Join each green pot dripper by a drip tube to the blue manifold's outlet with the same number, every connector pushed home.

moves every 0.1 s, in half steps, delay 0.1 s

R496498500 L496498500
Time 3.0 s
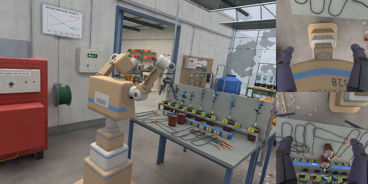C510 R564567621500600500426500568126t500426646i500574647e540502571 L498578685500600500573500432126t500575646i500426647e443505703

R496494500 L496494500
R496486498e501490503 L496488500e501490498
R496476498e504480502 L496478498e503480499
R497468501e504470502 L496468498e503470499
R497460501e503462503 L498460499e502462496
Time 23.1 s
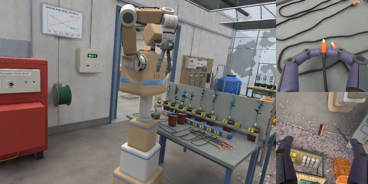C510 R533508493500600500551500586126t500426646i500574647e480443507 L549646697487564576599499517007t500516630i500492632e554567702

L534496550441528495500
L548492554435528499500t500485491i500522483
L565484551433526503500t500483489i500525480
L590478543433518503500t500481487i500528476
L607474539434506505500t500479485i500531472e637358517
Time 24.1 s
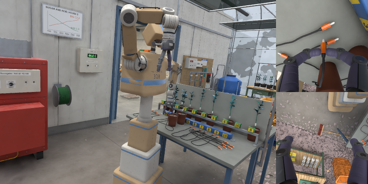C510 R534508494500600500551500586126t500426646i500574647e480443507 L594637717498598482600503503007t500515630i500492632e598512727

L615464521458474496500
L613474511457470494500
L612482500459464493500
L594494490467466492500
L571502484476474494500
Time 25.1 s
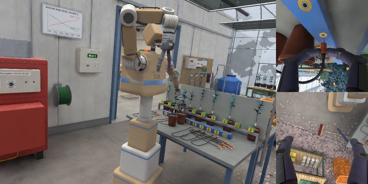C510 R533508494500600500551500586126t500426646i500574647e480443507 L633631717519579442593506537007t500515630i500492632e591529727

hold
L501500494504500502500
L500504489507500503500
L499508493
L499510497
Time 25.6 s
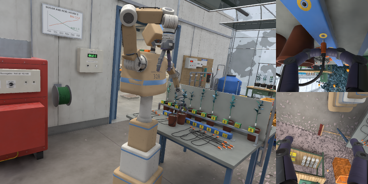C510 R533508494500600500551500586126t500426646i500574647e480443507 L634632716518581444592506538007t500515630i500492632e592528727

L498508499
L496504498
L496504500
L498504499
L498504499
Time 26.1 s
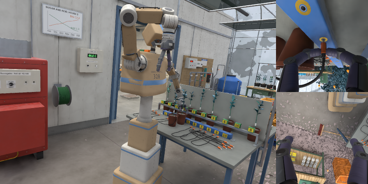C510 R533508494500600500551500586126t500426646i500574647e480443507 L634635716518581444592506538007t500515630i500492632e592531726

L498504499t500486491i500523483
L498504499t500483489i500526479
Lt500481488i500529476
Lt500479485i500531472
Lt500478483i500533468
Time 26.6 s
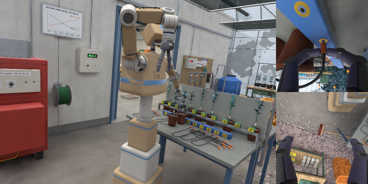C510 R533508494500600500551500586126t500426646i500574647e480443507 L634636716518581444592506538007t500515630i500492632e592532725

Lt500477482i500534466
L498498499
hold
hold
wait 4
L496504498
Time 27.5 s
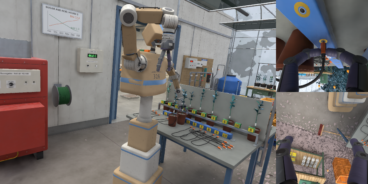C510 R533508494500600500551500586126t500426646i500574647e480443507 L634636716518581444592506538007t500515630i500491632e592532725

L496510498
L495516498
L495520498
L495522498
L494520495
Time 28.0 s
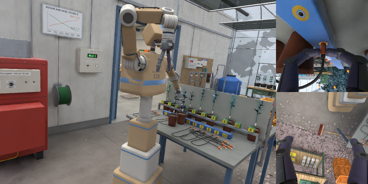C510 R533508494500600500551500586126t500426646i500574647e480443507 L634638716518581444593505537007t500514629i500491631e592535724

L494520495t500478484i500535468
hold
hold
L496510498t500482489i500529478
L498500499t500494497i500512494
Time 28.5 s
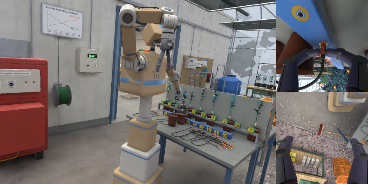C510 R533508493500600500551500586126t500426646i500574647e480443507 L634638715518581445593505537007t500515628i500491631e592536724

L500500500t500501500i500500501
L500500500t500503499i500497500
L498496499t500506500i500496500
L498494499t500510502i500489499
L500490500t500505501i500488498
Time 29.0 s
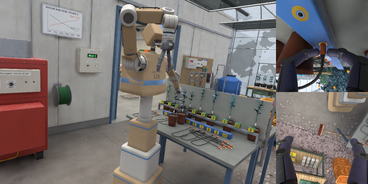C510 R533508494500600500551500586126t500426646i500574647e480443507 L634638716518581444592506538015t500519628i500487631e592535724

L499486502t500500501i500493499
L497484501i500498500
L498484499i500501501
L498488499
Li500501500
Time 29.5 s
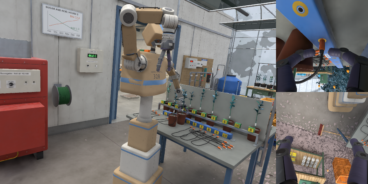C510 R533508494500600500551500586126t500426646i500574647e480443507 L634635716518581444592506538025t500521630i500479631e592532725

hold
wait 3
L496496500
L494494499
hold
hold
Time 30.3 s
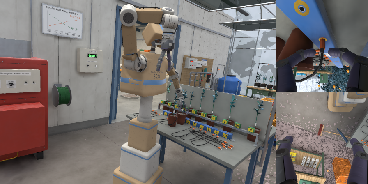C510 R533508494500600500551500586126t500426646i500574647e480443507 L634635716518581444592506538024t500520630i500480631e592531726

hold
Lt500496500i500505500
hold
Lt500496500i500505500
Lt500497500i500505500
Li500505500
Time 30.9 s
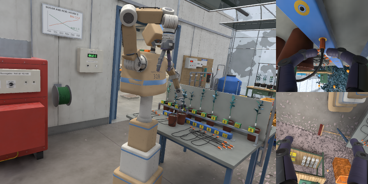C510 R533508494500600500551500586126t500426646i500574647e480443507 L634635716518581444592506538015t500516630i500484631e592531726

Lt500497500i500505500
Lt500497500i500505500
Lt500496500i500505500
Lt500496500i500505500
L498498499t500498498i500506497
Li500506496
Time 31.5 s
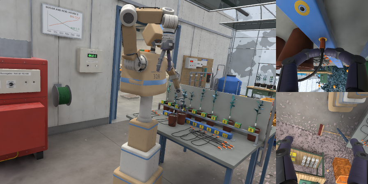C510 R533508494500600500551500586126t500426646i500574647e480443507 L634634716518581444592506538006t500513631i500490632e592531726

hold
Li500505497
Lt500496499i500506497
hold
L498500499t500495498i500508496
L497504497i500509495
L496510494t500495497i500510495
L496516494t500494497i500511494
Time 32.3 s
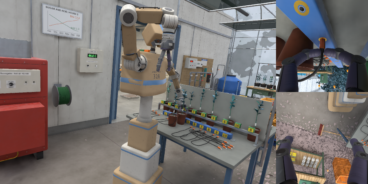C510 R533508494500600500551500586126t500426646i500574647e480443507 L634635716518581444592505538005t500512629i500490630e592531726

L496518494
L494518495
Lt500493498i500514495
hold
hold
L495504498t500496499i500508498
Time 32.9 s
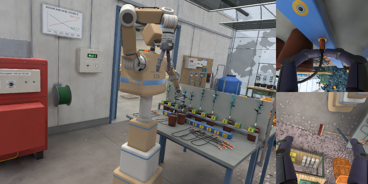C510 R533508493500600500551500586126t500426646i500574647e480443507 L634635716518581445593505537006t500512627i500490628e593532725

L495492502t500501500i500501500
L494482508t500502499i500498499
L494474519t500505500i500494499
L488468527t500506501i500491501
L478462534500502500500t500505502
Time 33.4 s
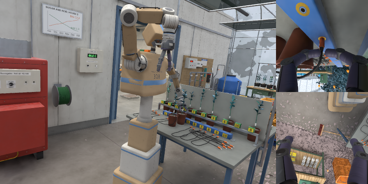C510 R534508494500600500551500586126t500426646i500574647e480443507 L634633718518581444592506538009t500515627i500489628e592529727

L452454538501516498500t500504502i500494502
L427450540501532498500t500505502
L402478513504544500500
L393514485512550499500
L395544479524544500500
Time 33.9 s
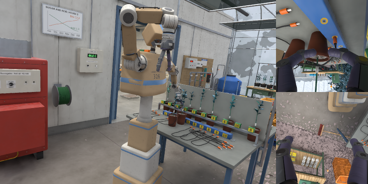C510 R533508494500600500551500586126t500426646i500574647e480443507 L618624726506583444598505517023t500521630i500481630e591519730

L400562484538536499500t500499500
L399564481548528495500
L397556476556524492500
L393542465563520491500
L391528454567516488500
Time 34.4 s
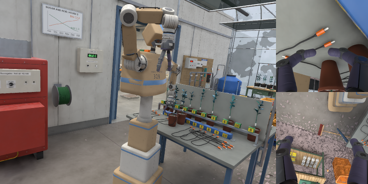C510 R533508494500600500551500586126t500426646i500574647e480443507 L591640721495597477599502487023t500520630i500480630e595515729

L400514449569506487500
L410508447570492485500
L422502443565478487500
L436496443559464491500
L456488452552452497500e332608436
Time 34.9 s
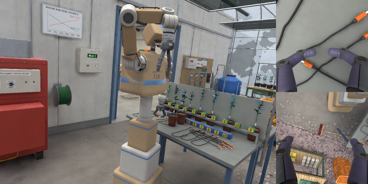C510 R533508494500600500551500586126t500426646i500574647e480443507 L565644709503593538599501488023t500520630i500480630e574538729

L466482463548444502500e350586420
L473482473537448506500
L486486478527458503500
L493492490514476502500
L499496497506492501500
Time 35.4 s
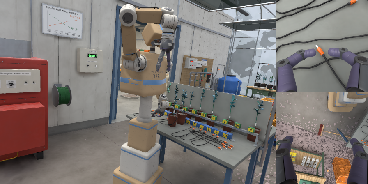C510 R533508493500600500551500586126t500426646i500574647e480443507 L557640699478573565595500531023t500520630i500480630e543559710

hold
hold
hold
hold
L499500502
L501502503
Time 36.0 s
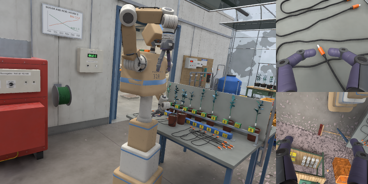C510 R533508494500600500551500586126t500426646i500574647e480443507 L556640699476571566594500535023t500520630i500480630e543561708

hold
hold
hold
L496510505509500504500t500502500i500498500
L495522506519500506500
L497532507523502508500
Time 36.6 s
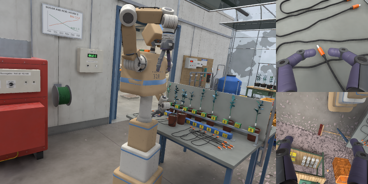C510 R533508494500600500551500586126t500426646i500574647e480443507 L556641699475569568594500535024t500520630i500480630e544562707

L497538507519502506500
L497538507512500503500
L498532505
L498524504
L498516504
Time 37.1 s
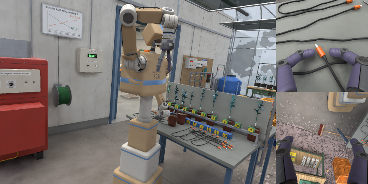C510 R533508493500600500551500586126t500426646i500574647e480443507 L556650701472557578594499534027t500522630i500479630e551569698

L499508502
hold
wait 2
L498500499i500500501
L498498499
hold
